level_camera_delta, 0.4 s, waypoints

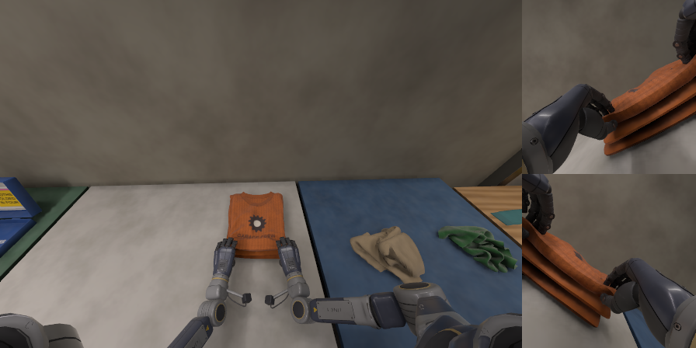R 80 723 341, -10 66 75, -17 -75 64, 13, tips 16 34 124, 21 62 125, 4 62 125, -12 62 122, -28 62 109. L -114 723 340, 8 64 76, -5 77 -64, 14, tips 15 -33 124, 21 -62 126, 4 -62 125, -13 -62 121, -27 -63 109. Base. Head 0 42. Camera 1590, 0 67 74, 100 0 0

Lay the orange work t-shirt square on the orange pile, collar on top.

R500496503500500500518t499489501i500508500m500509500r500509500l500511500 L500495503499500500517t500510501i500491500m500492500r500491500l500490500 B500499500
